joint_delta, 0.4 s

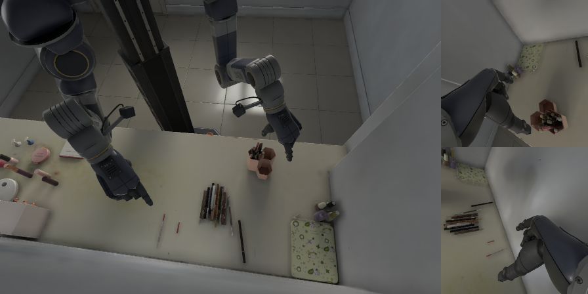R joints 94 18 -73 141 27 -106 2, 337 -266 269, 0 0 -100, 100 -2 0, 68, tips 15 -10 124, 16 102 124, 6 43 74, -10 40 66, -22 39 60. L joints -10 15 -4 114 -8 -93 12, 466 126 215, 0 0 -100, -100 0 0, 67, tips 15 10 124, 15 -102 125, 6 -43 75, -10 -40 67, -21 -39 60. Torso joints 654. Camera 631 -180 841, -39 24 -89, 61 79 -5

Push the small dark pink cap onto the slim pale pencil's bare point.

R465459492451372523615469t500522488i501475483m500500500r500499500l501500501 L498555501519502426492468t500477487i501524483m500500499r500500499l500500500
